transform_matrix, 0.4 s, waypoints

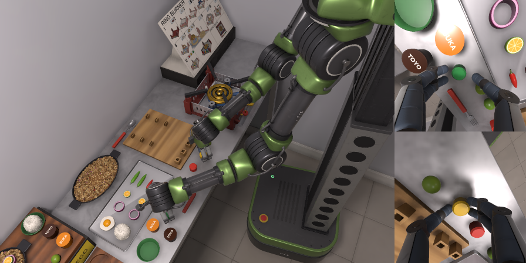R 439 178 871, -4 4 -100, -72 70 5, 26, tips 0 -22 145, 12 20 147, -12 21 146. L 494 463 891, -3 4 -100, 71 -70 -5, 43, tips 0 31 145, 12 -30 147, -12 -30 147. Base. Camera 134 847 2011, 26 -54 -80, -95 -31 -9
right matrix: -0.697 -0.716 -0.038 0.439 -0.717 0.696 0.039 0.178 -0.002 0.054 -0.999 0.871; gripper: 0.026; thumb: 0.000 -0.022 0.145; index: 0.012 0.020 0.147; middle: -0.012 0.021 0.146
left matrix: 0.703 0.711 -0.027 0.494 0.711 -0.702 0.038 0.463 0.008 -0.047 -0.999 0.891; gripper: 0.043; thumb: 0.000 0.031 0.145; index: 0.012 -0.030 0.147; middle: -0.012 -0.030 0.147
base: 0.000 0.000 0.000

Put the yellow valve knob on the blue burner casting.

right matrix: -0.700 -0.714 -0.024 0.439 -0.714 0.699 0.040 0.178 -0.012 0.045 -0.999 0.877; gripper: 0.009; thumb: 0.000 -0.013 0.142; index: 0.012 0.013 0.144; middle: -0.012 0.015 0.144
left matrix: 0.703 0.711 -0.027 0.494 0.711 -0.702 0.038 0.462 0.008 -0.046 -0.999 0.891; thumb: 0.000 0.031 0.146; index: 0.012 -0.029 0.146
